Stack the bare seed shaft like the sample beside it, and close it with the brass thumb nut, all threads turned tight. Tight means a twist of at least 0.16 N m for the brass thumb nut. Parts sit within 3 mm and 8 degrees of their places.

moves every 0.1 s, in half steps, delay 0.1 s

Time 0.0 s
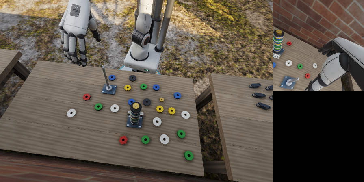C560 R451607364500600500471500404136t521485675i530648677m506649678r482650673l460647646e520577471

hold
B500503506
B499510521
B498518538
R506498500 B497524549
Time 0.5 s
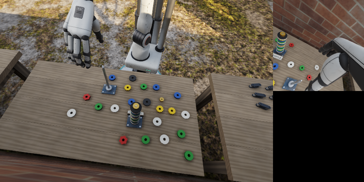C560 R461607359501600500477500403136t521484675i530648677m506649678r482650673l460647646e524577470

B497524550
B497520541
B498511524
hold
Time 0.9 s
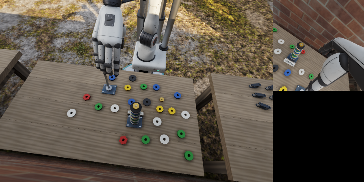C560 R486606352499600501489500401136t521484675i530648677m506649678r482650673l460647646e534577470

hold
hold
hold
hold
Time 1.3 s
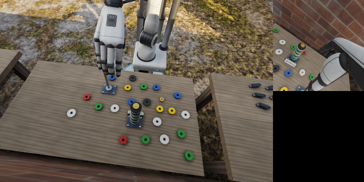C560 R485607352500600500489500401136t521484675i530648677m506649678r482650673l460647646e534577470

Rm500498500
Ri497500500m500479499r500489502l500498501
Ri494500500m500442482r500447494l502472509
Ri493500499m502423449r502412457l508428497
Ri495500499m503439433r503425428l510412459
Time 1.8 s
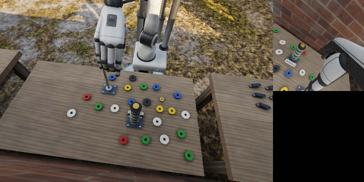C560 R485607352500600500488500401113t521484675i524648677m506590658r483594664l463614655e534577470

Rm503472448r502463436l506442434
Rr501493467l502480446
Rm500498493r501499492l500500475
Rr501500497l501500497
